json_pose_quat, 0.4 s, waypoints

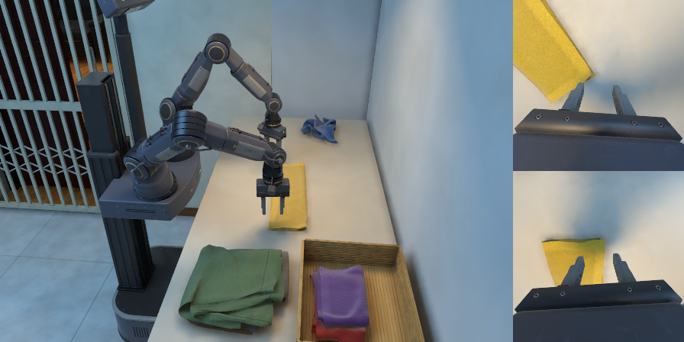R 501 -217 73, 0 0 -100, -99 -11 0, 50. L 469 218 74, 0 0 -100, -82 57 0, 50. Base. Camera 586 -1425 973, -10 85 -52, 99 11 -1
{"right": {"position": [0.501, -0.217, 0.073], "rotation": [0.001, -0.746, 0.666, 0.001], "gripper": 0.050}, "left": {"position": [0.469, 0.218, 0.074], "rotation": [0.001, -0.465, 0.885, 0.001], "gripper": 0.050}, "base": [0.000, 0.000, 0.000]}

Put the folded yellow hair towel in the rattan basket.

{"right": {"position": [0.513, -0.157, 0.128], "rotation": [0.001, -0.874, 0.487, 0.000], "gripper": 0.056}, "left": {"position": [0.473, 0.241, 0.137], "rotation": [0.001, -0.646, 0.763, 0.000]}}
